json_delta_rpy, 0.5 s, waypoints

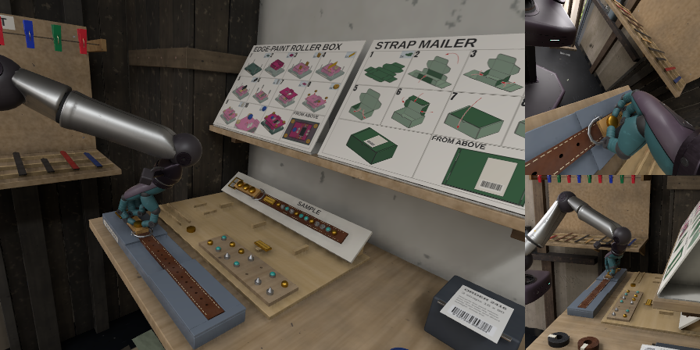R 481 67 35, 0 0 -100, -51 86 0, 8, tips 17 30 106, 19 63 108, 6 44 68, -10 40 60, -21 40 54. Base. Camera 207 -605 402, 69 66 -30, 71 -70 8

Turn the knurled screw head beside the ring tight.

{"arm": {"position": {"x": 1.1, "y": -3.1, "z": 0.3}, "rotation": {"roll": 0.1, "pitch": 0.1, "yaw": -65.9}, "grip": 0.00, "thumb": {"thumb_x": 1.1, "thumb_y": 4.6, "thumb_z": -2.1}, "index": {"index_x": 0.3, "index_y": -4.6, "index_z": -2.1}, "middle": {"middle_x": 0.0, "middle_y": 0.0, "middle_z": -3.5}, "ring": {"ring_x": 0.0, "ring_y": 1.2, "ring_z": -2.7}, "little": {"little_x": 0.1, "little_y": 0.6, "little_z": -1.7}}}
